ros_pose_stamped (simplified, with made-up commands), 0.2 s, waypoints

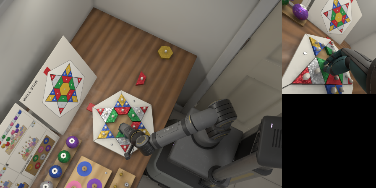R 408 202 39, 3 -6 -100, 88 -48 6, 4, tips 12 32 104, 19 48 105, 5 49 105. Base. Camera 324 559 1461, 7 -37 -93, -90 -43 11
pose: {position: {x: 0.4077, y: 0.2018, z: 0.0389}, orientation: {x: 0.860, y: 0.510, z: 0.000, w: 0.033}}
gripper: {position: 0.0038}
thumb: {thumb_x: 0.0121, thumb_y: 0.0320, thumb_z: 0.1043}
index: {index_x: 0.0194, index_y: 0.0479, index_z: 0.1051}
middle: {middle_x: 0.0046, middle_y: 0.0490, middle_z: 0.1049}
base: {forward: 0.0000, left: 0.0000, turn_left: 0.000}

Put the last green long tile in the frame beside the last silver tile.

pose: {position: {x: 0.4078, y: 0.2018, z: 0.0389}, orientation: {x: 0.860, y: 0.510, z: -0.001, w: 0.033}}
gripper: {position: 0.0000}
thumb: {thumb_x: 0.0121, thumb_y: 0.0340, thumb_z: 0.1033}
index: {index_x: 0.0194, index_y: 0.0468, index_z: 0.1041}
middle: {middle_x: 0.0046, middle_y: 0.0470, middle_z: 0.1039}
base: {forward: -0.0002, left: 0.0000, turn_left: 0.000}
